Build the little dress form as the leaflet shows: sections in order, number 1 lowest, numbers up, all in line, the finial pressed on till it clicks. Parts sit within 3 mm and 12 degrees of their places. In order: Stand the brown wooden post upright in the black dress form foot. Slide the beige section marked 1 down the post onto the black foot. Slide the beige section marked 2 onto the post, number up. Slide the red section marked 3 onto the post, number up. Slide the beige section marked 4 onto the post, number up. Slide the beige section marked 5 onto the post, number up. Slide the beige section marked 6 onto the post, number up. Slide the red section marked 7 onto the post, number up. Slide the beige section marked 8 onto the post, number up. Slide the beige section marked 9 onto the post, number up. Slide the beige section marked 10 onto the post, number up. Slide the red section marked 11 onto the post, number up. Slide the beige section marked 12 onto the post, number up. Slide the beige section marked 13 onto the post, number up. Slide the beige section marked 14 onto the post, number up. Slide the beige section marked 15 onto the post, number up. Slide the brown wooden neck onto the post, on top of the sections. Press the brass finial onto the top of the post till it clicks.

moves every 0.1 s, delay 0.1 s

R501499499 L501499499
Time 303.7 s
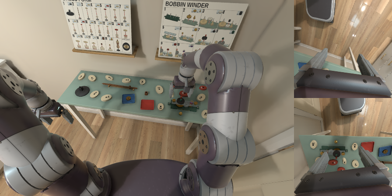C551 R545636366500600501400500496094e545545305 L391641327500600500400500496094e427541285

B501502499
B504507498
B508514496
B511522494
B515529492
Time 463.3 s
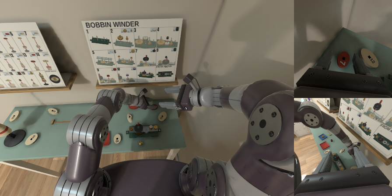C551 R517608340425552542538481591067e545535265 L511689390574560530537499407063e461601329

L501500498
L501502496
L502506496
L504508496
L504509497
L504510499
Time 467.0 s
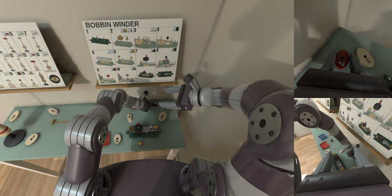C551 R517608340425552542538482591067e545535265 L513687382574560530537500407043e462595325

L492472458500502500500
L491470455
L490468456499502500500
Re500501500 L489467459499503500500e492461475
Re500502499 L487464461e490461474
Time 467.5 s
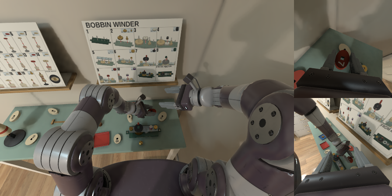C551 R517608341425551542538481591067e545535266 L508670360574560529536501407043e458574311

L487461463500503500500
L486460466499504500500
L485458468
L485457470499503500500
Re500501499 L485456472500503500500e490465465
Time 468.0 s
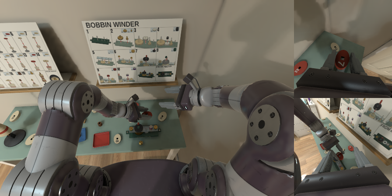C551 R517608341425552542538481591067e545535265 L499647342575560526532501405043e452553291

Re500502499 L484455475500503500500e491464469
Re500502499 L483454479499503500500e492466470
Re500502499 L482453487499504499500e494472471
Re500502499 L482453495e496478474
Re501496503 L483457503499503500500e498490488
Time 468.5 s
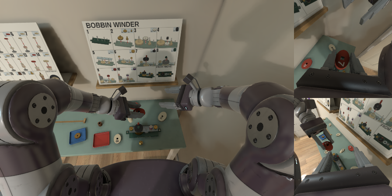C551 R517608341425551542538481591067e545536265 L489622333577560523528501404043e449536273

L486463508499503500500
L490473509
L493483507500501500500
L497492504
hold
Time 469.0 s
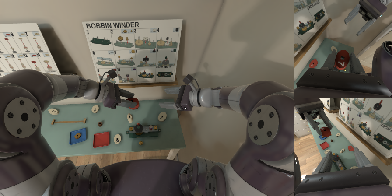C551 R517609341425552542538481591067e545536266 L484610337577561520525500403043e448535270

L500499500
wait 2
B500503500
B499508500
B499514500
B498520500
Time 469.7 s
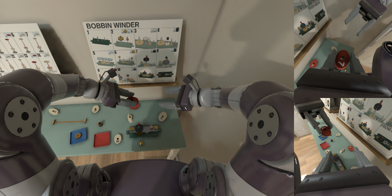C551 R517609341425551542538482591067e543536265 L484610337577561520525500403043e446535269

B498526500
B497532500
B497537500
B497542500
B496546500
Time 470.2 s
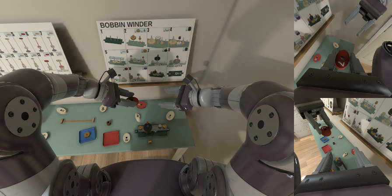C551 R517609341425551542538481591067e542536265 L484610337577561520525500403043e445535269

B495551500
B495555500
B495558500
B495562500
B495565500
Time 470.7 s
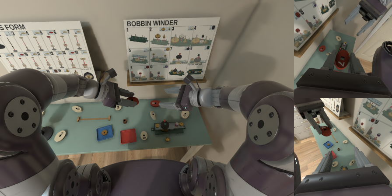C551 R517609341425551542538481591067e541536265 L484610337577561520525500403043e444535269

B494567500
B494569500
B494571500
B494571500
B494572500
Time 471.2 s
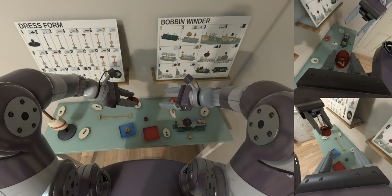C551 R517609341425552542538481591067e541536265 L484610337577561520525500403043e444535269

B494572500
B494571500
B494570500
B494569500
B494567500
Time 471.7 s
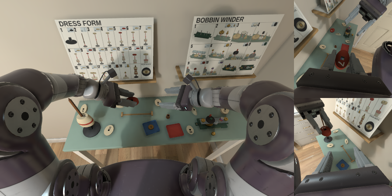C551 R517609341425552542538481591067e541536265 L484610337577561520525500403043e445535269

B494565500
B495562500
B495558500
B495555500
B496551500
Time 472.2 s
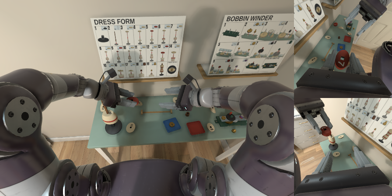C551 R517609341425552542538481591067e543536265 L484610337577560520525500403043e446535269

B496546500
B496541500
B497536500
B498531500
B498526500
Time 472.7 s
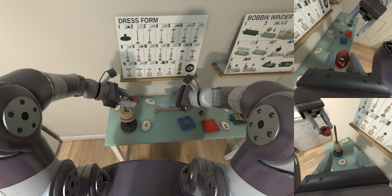C551 R517609341425552542538481590067e544536266 L484610337577560520525500403043e447535270

B498520500
B499514500
B499508500
hold
hold
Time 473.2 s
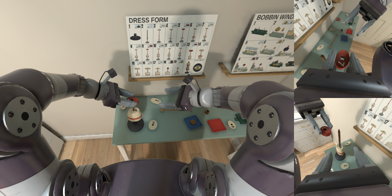C551 R517609341426552542538481590067e546536266 L485610337577560520525500403043e449535270

hold
hold
hold
L497500507
L496500517
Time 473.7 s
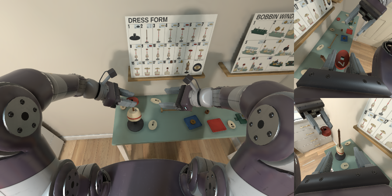C551 R517609341425552542538481591067e545536266 L484610337577561520525500403043e448535271

L494500528
L493500536
L493502531501499499500
L495503521
L498503510
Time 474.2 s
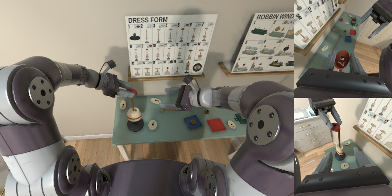C551 R517609340425552542538481590067e545536265 L481611351577560520525500403043e446538283

L500502502
hold
hold
hold
L500500499
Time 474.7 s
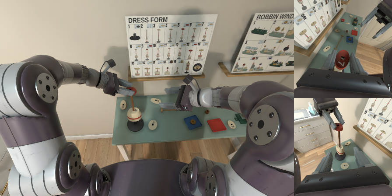C551 R517609341425552542538481591067e545536266 L480612354577560521526500403043e445539286

L500502499
L500503500
L500504500499501500500
L500505499
L501505499500500500500
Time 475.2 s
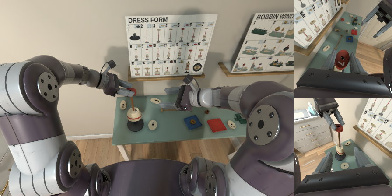C551 R517609341425552542538481591067e545536265 L480614354578560520525500403043e445539287

L501503499
L501502499
L501503499
L500503499
L499503499
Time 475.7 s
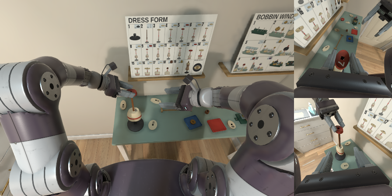C551 R517609341425552542538481591067e545536266 L481616355578560520525500403043e445540288

L500499499
hold
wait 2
L500499499
hold
hold
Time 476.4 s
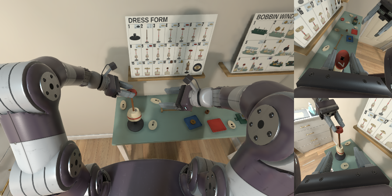C551 R517609341425552542538481591067e545536265 L481616354578560520525500403043e445540288

L499498499
L499497499500500502500
L501497499498501508500
L502498499497501511500
hold
L500499499500500502500
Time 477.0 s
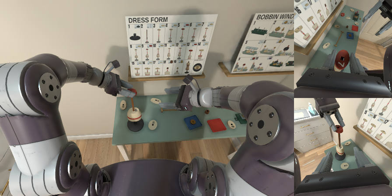C551 R517609341425552542538481591067e545536265 L481615354571568517524500403043e447538286

hold
hold
L500499500
hold
L500500500500499500500
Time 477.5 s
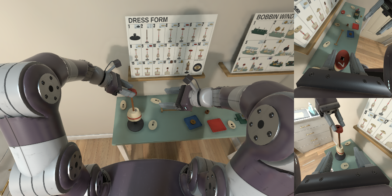C551 R517609341425552542538481591067e545536265 L481615354570569517524500403043e447538286

hold
L500500499
L500501499
L500501499
L500501499
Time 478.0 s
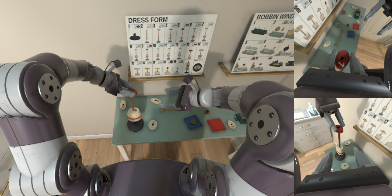C551 R517609341425552542538481591067e545536265 L481615355570569518525500403043e447538286

L500502499
L500502499
L500501499
hold
hold
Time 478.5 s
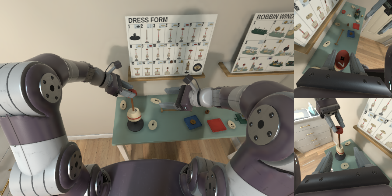C551 R517609341425552542538481591067e545536265 L481617355570569518525500403043e447539286

L500505500
L500512500500500499500
L499522499501500498500
L499532499501500497500
L499540499501500496500
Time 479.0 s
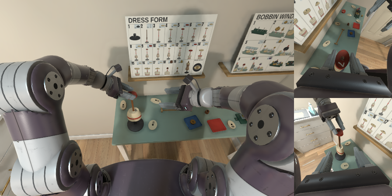C551 R517609341425552542538481591067e545536265 L481624355572567518525500403043e446542292

L499544499501500496500
L499544499501500496500
L499541499501500497500
L499533498501500498500
L500524498501499498500
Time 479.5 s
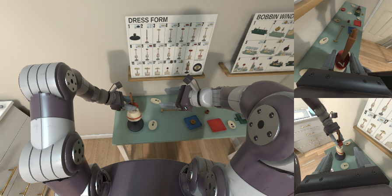C551 R517609341425552542538481591067e545536265 L481647354577561519524499403043e442555307

L500514499501499499500
L500506499
hold
hold
L500500499500500500518
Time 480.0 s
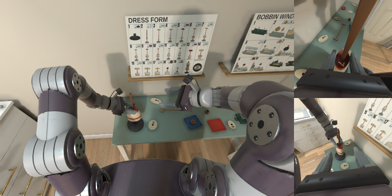C551 R517609341425552542538481591067e545536265 L481653355577560520525500403043e441558309

hold
hold
hold
hold
hold
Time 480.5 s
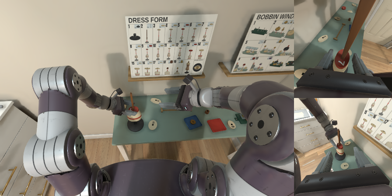C551 R517609341425552542538481591067e545536265 L481653354578560520525500403061e441558310

hold
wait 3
R506503499500501500496 L498498498
R513507500499503500500 L494497497
R523514501499506500500 L489495496
R532520502499508500500 L484493495
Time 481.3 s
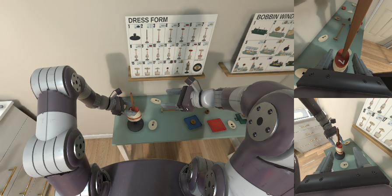C551 R521611341427552544541482589063e546536268 L479652354578560520525500403061e440557308

R540524503498510500500 L480488495500499500500
R544528504498511500500 L476482496501498500500
R546530504498512500500 L474474498501496501500
R547529504497512500500 L473467500501494501500
R547529503497512499500e532513519 L473460501502493501500
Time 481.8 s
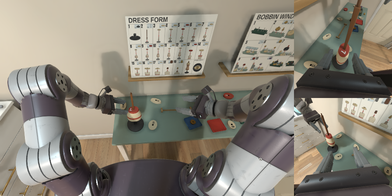C551 R544626343436552556558486580063e559541280 L466643352576560525530501405061e435550299

R547530503498512499500e532515518 L473455501503492501500
R547530504498512500500e534517515 L472453501503491501500
R547530504497512500500 L471453501503490501500
R548529504497512500500 L470453499503489501500
R548529503498512500500 L469454498502489501500
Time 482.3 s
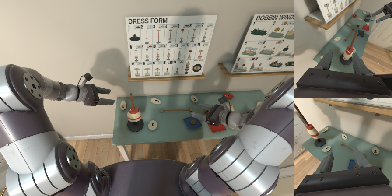C551 R570644346448555565574490567063e578553288 L450619353569560541546507411061e436539281

R547529503498513499500 L468454497503489501500
R547529504497513500500 L466456495503488502500
R547529504498512500500 L464458492503487502500
R548530503498512500500 L463461490503487502500
R548529503498513500500 L461466487504485503500
